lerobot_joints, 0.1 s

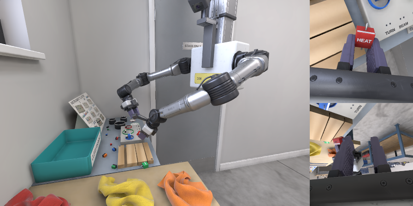R joints 61 55 -77 97 102 -72 -76, 486 -258 1012, -17 47 -87, -94 -34 0, 32. L joints 76 8 -115 82 62 -24 41, 514 -121 929, 21 -59 -78, -81 -55 19, 23. Torso joints 471. Base. Camera 900 532 1292, -58 -79 -22, -81 59 -1
{"right_j1.pos": 61.2, "right_j2.pos": 55.4, "right_j3.pos": -76.8, "right_j4.pos": 96.5, "right_j5.pos": 102.0, "right_j6.pos": -72.0, "right_j7.pos": -75.9, "right_grip.pos": 34, "left_j1.pos": 75.7, "left_j2.pos": 7.5, "left_j3.pos": -115.3, "left_j4.pos": 81.9, "left_j5.pos": 62.3, "left_j6.pos": -24.3, "left_j7.pos": 41.0, "left_grip.pos": 24, "t1.pos": 471.3, "forward.pos": 0.0, "left.pos": 0.0, "turn_left.pos": 0.0}

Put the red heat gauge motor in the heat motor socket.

{"right_j1.pos": 61.2, "right_j2.pos": 55.4, "right_j3.pos": -76.8, "right_j4.pos": 96.5, "right_j5.pos": 102.0, "right_j6.pos": -72.0, "right_j7.pos": -76.1, "right_grip.pos": 34, "left_j1.pos": 66.7, "left_j2.pos": 5.1, "left_j3.pos": -106.2, "left_j4.pos": 81.7, "left_j5.pos": 37.8, "left_j6.pos": -22.2, "left_j7.pos": 44.6, "left_grip.pos": 0, "t1.pos": 471.2, "forward.pos": -0.1, "left.pos": -0.1, "turn_left.pos": 0.0}
